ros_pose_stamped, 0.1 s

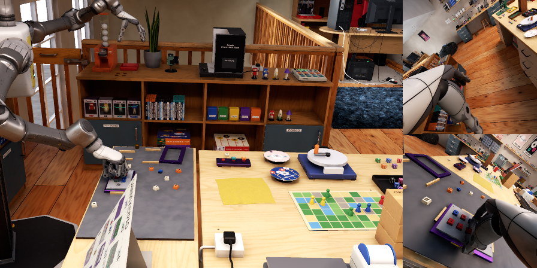R 386 -497 31, 5 4 -100, 92 -39 3, 7, tips 17 34 123, 19 66 122, 7 48 68, -11 46 60. L 618 214 439, 0 0 -100, -100 0 0, 104, tips 9 10 133, 25 -112 135, 6 -113 135, -11 -113 131. Base. Camera 143 -1939 804, 35 86 -37, 93 -37 4
right_pose: {position: {x: 0.3858, y: -0.4968, z: 0.0313}, orientation: {x: -0.834, y: -0.551, z: -0.032, w: 0.002}}
right_gripper: {position: 0.0072}
right_thumb: {thumb_x: 0.0169, thumb_y: 0.0339, thumb_z: 0.1225}
right_index: {index_x: 0.0189, index_y: 0.0662, index_z: 0.1222}
right_middle: {middle_x: 0.0067, middle_y: 0.0484, middle_z: 0.0682}
right_ring: {ring_x: -0.0111, ring_y: 0.0463, ring_z: 0.0603}
left_pose: {position: {x: 0.6177, y: 0.2142, z: 0.4392}, orientation: {x: 0.707, y: -0.707, z: -0.001, w: 0.001}}
left_gripper: {position: 0.1037}
left_thumb: {thumb_x: 0.0088, thumb_y: 0.0100, thumb_z: 0.1331}
left_index: {index_x: 0.0249, index_y: -0.1124, index_z: 0.1349}
left_middle: {middle_x: 0.0065, middle_y: -0.1126, middle_z: 0.1353}
left_ring: {ring_x: -0.0113, ring_y: -0.1132, ring_z: 0.1313}
base: {forward: 0.0000, left: 0.0000, turn_left: 0.000}

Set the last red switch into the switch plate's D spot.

right_pose: {position: {x: 0.3862, y: -0.4975, z: 0.0294}, orientation: {x: -0.834, y: -0.551, z: -0.029, w: 0.004}}
right_gripper: {position: 0.0112}
right_thumb: {thumb_x: 0.0174, thumb_y: 0.0331, thumb_z: 0.1226}
right_index: {index_x: 0.0179, index_y: 0.0732, index_z: 0.1242}
right_middle: {middle_x: 0.0068, middle_y: 0.0485, middle_z: 0.0681}
right_ring: {ring_x: -0.0111, ring_y: 0.0463, ring_z: 0.0602}
left_pose: {position: {x: 0.6181, y: 0.2138, z: 0.4391}, orientation: {x: 0.707, y: -0.707, z: -0.001, w: 0.001}}
